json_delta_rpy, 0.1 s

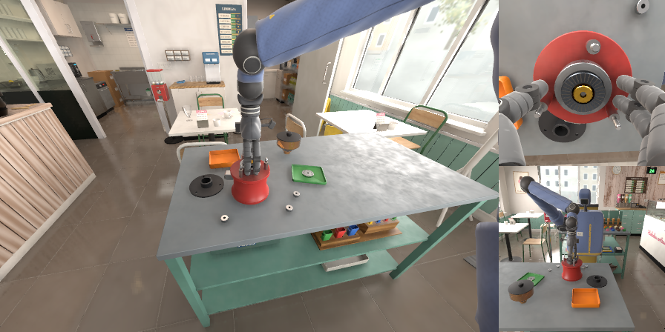R 668 -83 991, 0 0 -100, -100 5 0, 92, tips 0 -58 177, 15 56 178, -15 57 178. Camera 144 -15 1335, 82 -10 -57, -12 -99 0

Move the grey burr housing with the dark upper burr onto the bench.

{"arm": {"position": {"x": -0.4, "y": 0.2, "z": -1.1}, "grip": 0.61}}
